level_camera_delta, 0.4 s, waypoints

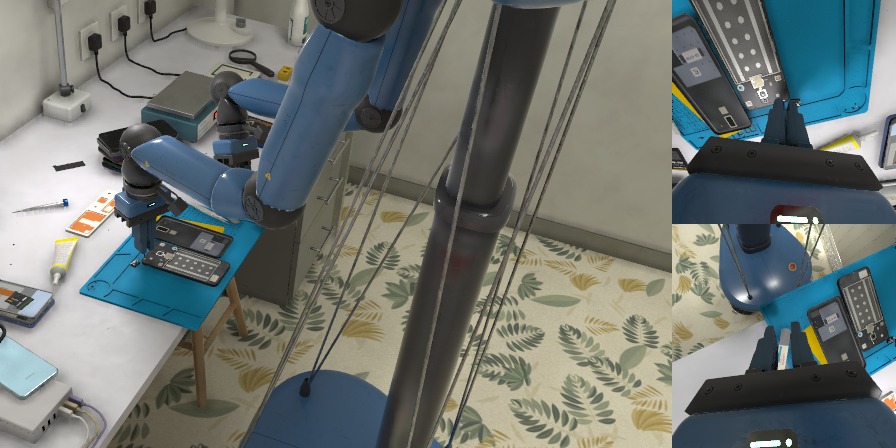R -80 920 1325, 22 88 -42, -52 -26 -81, 22. L -251 942 1158, 0 100 0, -70 0 -72, 7. Base. Camera 989, 8 59 80, 99 -13 0

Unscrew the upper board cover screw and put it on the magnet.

R500501500500500500500 L500501501500396500494 B501501500
